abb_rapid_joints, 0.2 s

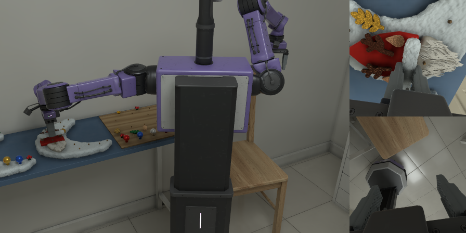R joints 161 -17 -29 108 47 -76 -14, 451 -348 344, 0 0 -100, 0 -100 0, 94. L joints 96 118 68 94 -69 -87 -60, 239 670 86, 0 0 -100, -88 -47 0, 18. Torso joints 761. Base. Camera -1256 80 927, 89 2 -45, 2 -100 1
T_ROB_R: MoveAbsJ [160.5,-16.5,-28.5,107.9,47.3,-75.7,-14.3], vmax, fine, tool0;
T_ROB_R: g_MoveTo 94.0;
T_ROB_L: MoveAbsJ [95.9,118.5,67.7,93.8,-69.1,-86.7,-60.0], vmax, fine, tool0;
T_ROB_L: g_MoveTo 17.9;
Set_torso [761.2];
Set_base [0.0,0.0,0.0];

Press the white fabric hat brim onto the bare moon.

T_ROB_L: MoveAbsJ [96.5,117.4,65.0,92.1,-69.3,-84.1,-61.6], vmax, fine, tool0;
T_ROB_L: g_MoveTo 0.0;
